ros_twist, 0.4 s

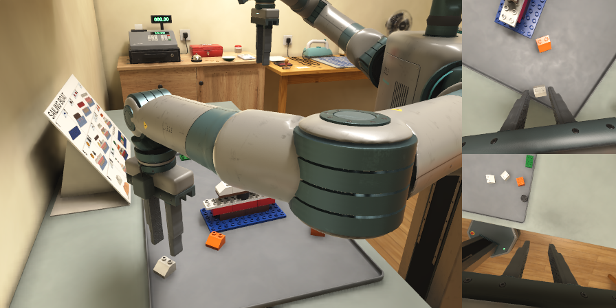R 421 -398 1092, 0 0 -100, 35 -94 0, 43. L 630 291 867, -1 0 -100, -81 59 1, 43. Camera 487 804 1295, 3 -91 -42, -100 -4 0

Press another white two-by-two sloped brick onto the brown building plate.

right_twist: {linear: {x: 0.000, y: 0.000, z: 0.000}, angular: {x: 0.00, y: 0.00, z: 0.00}}
right_gripper: {position: 0.043}
left_twist: {linear: {x: 0.006, y: 0.010, z: -0.008}, angular: {x: -0.01, y: 0.00, z: 0.04}}
left_gripper: {position: 0.043}
